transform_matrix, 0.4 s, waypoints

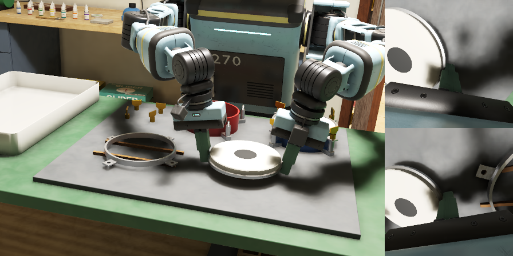R 635 7 36, 0 19 -98, 0 -98 -19, 0. L 632 189 36, 0 -19 -98, 0 98 -19, 0. Base. Camera 1582 205 489, -90 -22 -37, -25 97 5
right matrix: 1.000 0.002 -0.002 0.635 0.003 -0.983 0.185 0.007 -0.002 -0.185 -0.983 0.036; gripper: 0.000
left matrix: -1.000 -0.005 -0.003 0.632 -0.004 0.982 -0.187 0.189 0.004 -0.187 -0.982 0.036; gripper: 0.000
base: 0.000 0.000 0.000

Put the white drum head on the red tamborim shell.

right matrix: 1.000 0.007 0.000 0.632 0.007 -0.983 0.185 0.017 0.002 -0.185 -0.983 0.046
left matrix: -1.000 0.000 -0.002 0.632 0.000 0.982 -0.188 0.180 0.002 -0.188 -0.982 0.046
